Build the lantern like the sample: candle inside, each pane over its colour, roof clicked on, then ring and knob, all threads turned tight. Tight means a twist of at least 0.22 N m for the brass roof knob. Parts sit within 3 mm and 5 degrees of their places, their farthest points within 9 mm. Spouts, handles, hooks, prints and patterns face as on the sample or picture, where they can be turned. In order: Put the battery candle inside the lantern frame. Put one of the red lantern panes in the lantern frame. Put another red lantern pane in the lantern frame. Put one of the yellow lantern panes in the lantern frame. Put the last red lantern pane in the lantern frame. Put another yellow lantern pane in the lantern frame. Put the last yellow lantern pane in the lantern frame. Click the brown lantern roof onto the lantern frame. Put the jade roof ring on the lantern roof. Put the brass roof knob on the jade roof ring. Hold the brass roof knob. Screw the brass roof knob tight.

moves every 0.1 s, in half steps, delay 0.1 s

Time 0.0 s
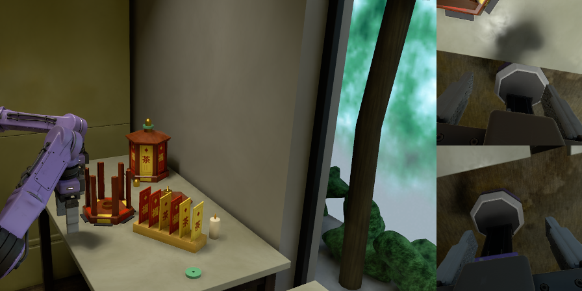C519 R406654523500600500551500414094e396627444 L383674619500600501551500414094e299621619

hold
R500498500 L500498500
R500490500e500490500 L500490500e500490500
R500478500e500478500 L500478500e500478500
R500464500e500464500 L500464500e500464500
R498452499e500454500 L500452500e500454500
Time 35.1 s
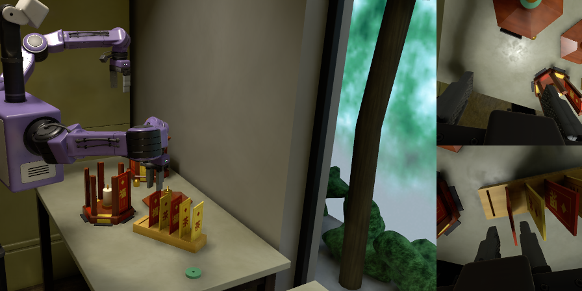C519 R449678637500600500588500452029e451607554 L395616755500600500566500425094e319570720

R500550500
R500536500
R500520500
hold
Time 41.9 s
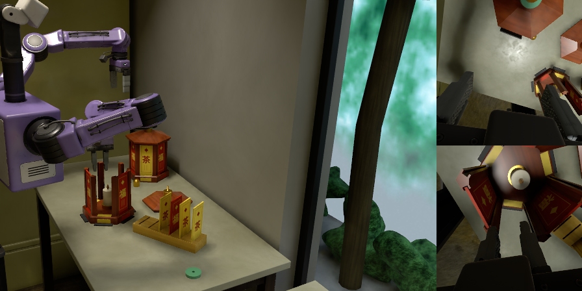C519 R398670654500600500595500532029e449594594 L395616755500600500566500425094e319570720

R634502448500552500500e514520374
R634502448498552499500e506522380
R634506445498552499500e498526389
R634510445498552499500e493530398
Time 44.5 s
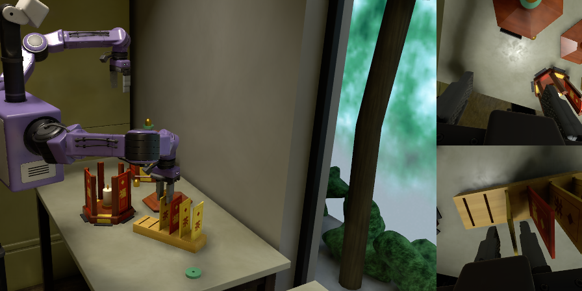C519 R458687631500600500588500452029e451608551 L395616755500600500566500425094e319570720

R500500500500500500471
hold
hold
R500500500
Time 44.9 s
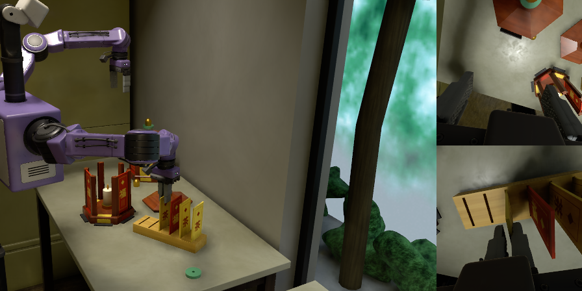C519 R458687631500600500588500452002e450608551 L395616755500600500566500425094e319570720

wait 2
R500482500e498502493
R500458500
R499420502500502500500
R493392502500506500500
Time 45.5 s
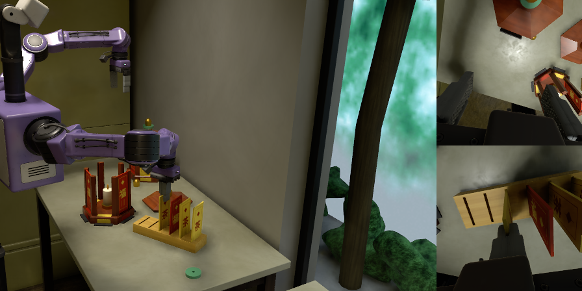C519 R459685631500600500588500452002e450608551 L395616755500600500566500425094e319570720

R468382510501518498500
R443388518500532497500e492454504
R421398526500542497500e494450516
R412406531500548497500
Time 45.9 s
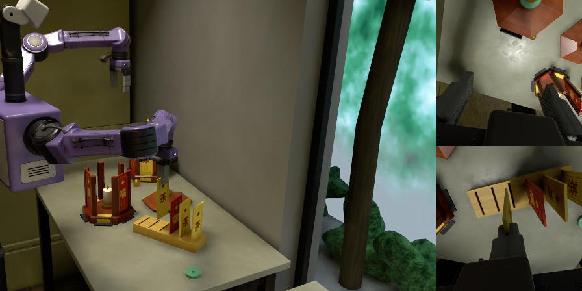C519 R455668632501600500584499445002e449603549 L395616755500600500566500425094e319570720

R408408533500550497500
R406410532500550497500
R405410530501550496500
R404412532503550497500e473420542
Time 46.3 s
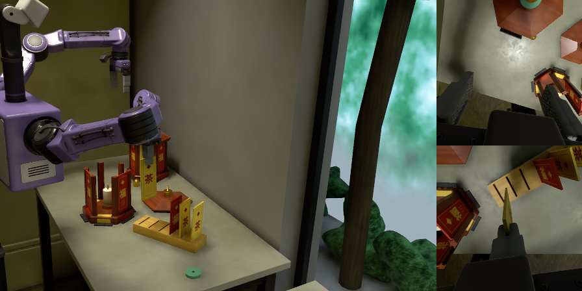C519 R441653637503600500566498425002e447592554 L395616755500600500566500425094e319570720

R399422534503550497500e467418546
R393434536503550497500e463418555
R384454539503550497500e456416562
R377472541503550497500e450418570
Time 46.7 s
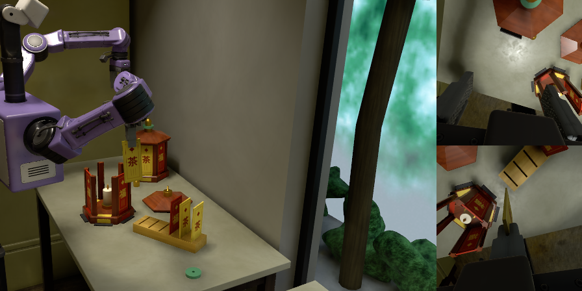C519 R427641642505600500546497411002e442579561 L395616755500600500566500425094e319570720

R373488543504550498500e442422576
R377496541504548498500e437428575
R404510532504540498500e448446563
R435520522504532498500e463468547
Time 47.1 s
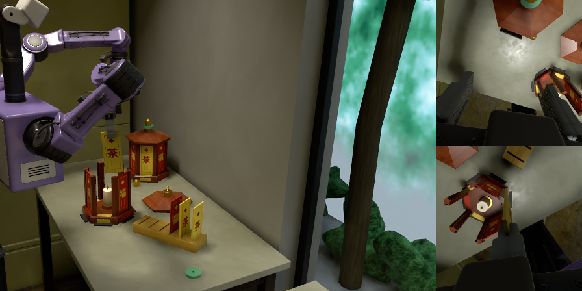C519 R405636649508600499517498401002e433566573 L395616755500600500566500425094e319570720

R465520510
R486514504
hold
hold
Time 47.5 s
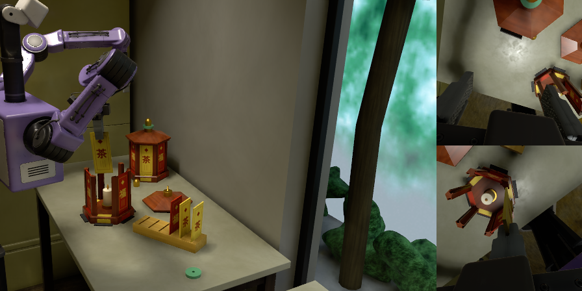C519 R397638651509600500503499400002e428562579 L395616755500600500566500425094e319570720

hold
hold
R500506500
R500514500
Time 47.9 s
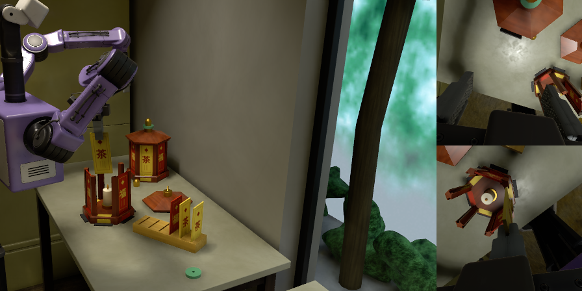C519 R397639651509600500503500400002e428562579 L395616755500600500566500425094e319570720

R496520499
R494520501
R498520499499500504500
R506526499501502508500
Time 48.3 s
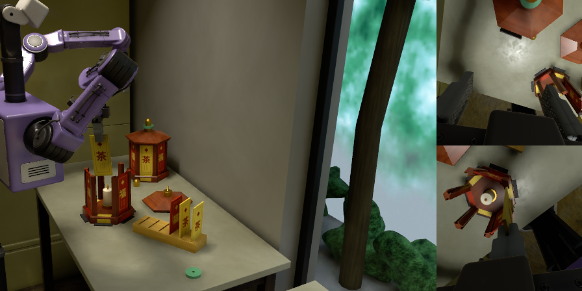C519 R397641651509600500503500400002e429562580 L395616755500600500566500425094e319570720

R514540499500502513500
R517560498500500516500e543538504
R516588500500500513500e545546521
R510614500501500508500e542548537
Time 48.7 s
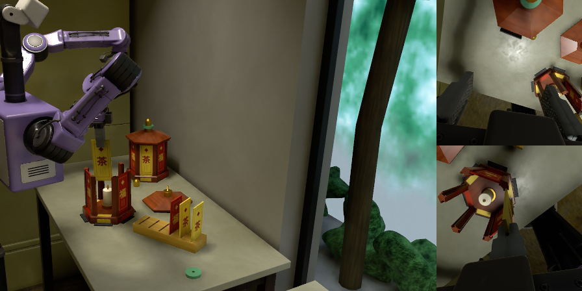C519 R398647651504600500502500400002e432565581 L395616755500600500566500425094e319570720

R504634501e532546555
R500638500e525544564
R498624499e519540562
R498600499e513534553
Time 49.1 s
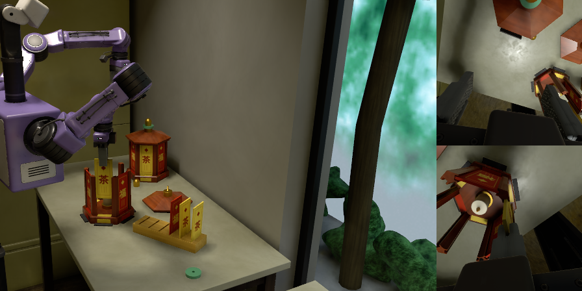C519 R400667652500600499502499400002e438572588 L395616755500600500566500425094e319570720

R500568497
R500542500500500500527
R500520500
hold
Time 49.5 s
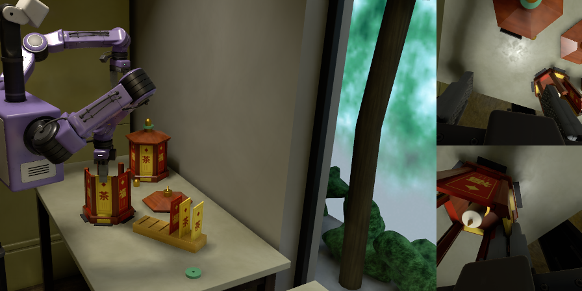C519 R399681651500600500502500400024e440577596 L395616755500600500566500425094e319570720

hold
hold
R500480500
R504458498500498500500
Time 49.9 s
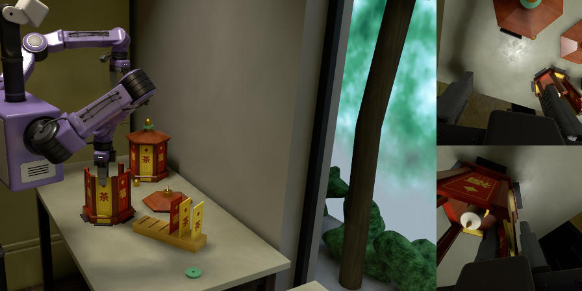C519 R399682651500600500502500400029e440578597 L395616755500600500566500425094e319570720

R525438489500484500500e510490438
R552434478500470500500
R585450466500458500500
R607472459500452500500e538542386
